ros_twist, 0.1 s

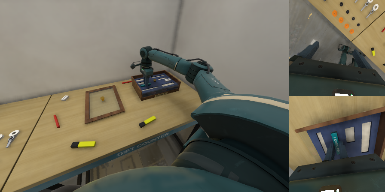R 546 -422 71, 0 1 -100, 96 -27 0, 15. L 424 445 287, 0 0 -100, 22 -98 0, 110. Base. Head -38 39. Camera 96 -53 436, 61 -48 -64, -62 -78 0

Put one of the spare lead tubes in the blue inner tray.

right_twist: {linear: {x: -0.002, y: 0.001, z: -0.009}, angular: {x: 0.00, y: 0.00, z: 0.00}}
right_gripper: {position: 0.009}
left_twist: {linear: {x: 0.000, y: 0.000, z: 0.000}, angular: {x: 0.00, y: 0.00, z: 0.00}}
left_gripper: {position: 0.110}
cmd_vel: {linear: {x: 0.000, y: 0.000}, angular: {z: 0.00}}
head: {pan: 0.00, tilt: 0.00}
